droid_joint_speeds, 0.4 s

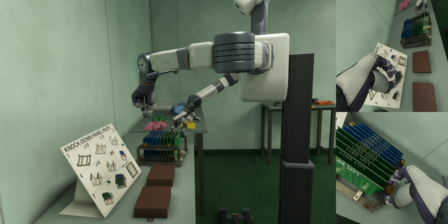R joints 47 69 -79 104 45 -31 47, 508 -311 950, -2 14 -99, 98 18 1, 31, tips 15 23 124, 23 69 125, 7 70 125, -10 40 66, -21 39 59. L joints 89 80 -90 115 101 -54 -19, 479 300 1176, 0 0 -100, -65 76 0, 11, tips 15 -34 124, 24 -60 126, 7 -60 126, -10 -40 66, -22 -39 59. Torso joints 873. Base. Camera 140 1183 1336, 28 -95 -16, -96 -27 -5

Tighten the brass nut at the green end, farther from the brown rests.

[0.01, 0.01, -0.01, -0.01, 0.07, 0.04, -0.10, 0.67, 0.000, 0.000, 0.000, 0.000, 0.000, 0.000, 0.000, 0.000, 0.000, 0.000, 0.000, 0.000, 0.000, 0.000, 0.000, 0.00, 0.00, 0.00, 0.01, -0.01, 0.00, 0.01, 0.88, 0.000, 0.000, 0.000, 0.000, 0.000, 0.000, 0.000, 0.000, 0.000, 0.000, 0.000, 0.000, 0.000, 0.000, 0.000, 0.000, 0.000, 0.000, 0.000]
